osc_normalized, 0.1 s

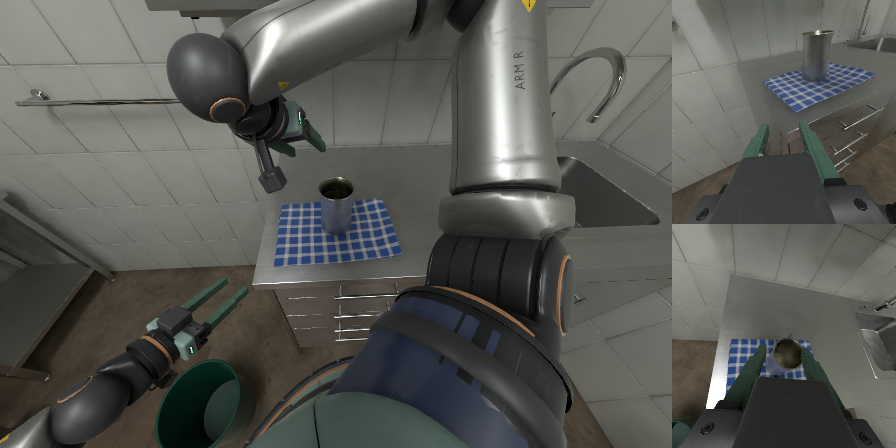R 395 -310 1183, 29 -67 -68, -78 -57 23, 50. L 398 -72 964, 30 -88 -36, -95 -33 1, 44. Head -48 48. Camera 93 -59 1403, 45 -50 -74, -74 -67 0

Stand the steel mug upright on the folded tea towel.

done
